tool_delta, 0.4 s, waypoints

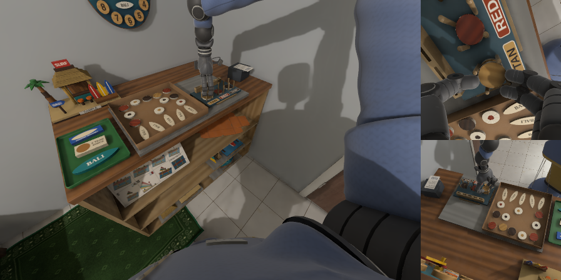R -26 387 697, 0 100 1, 20 1 -98, 38, tips 0 -31 159, 15 33 161, -15 27 159. Base. Camera 455, 0 74 67, 100 0 0

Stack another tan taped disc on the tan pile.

R500501520500500501485t500506498i500491497m500499500 B500500500
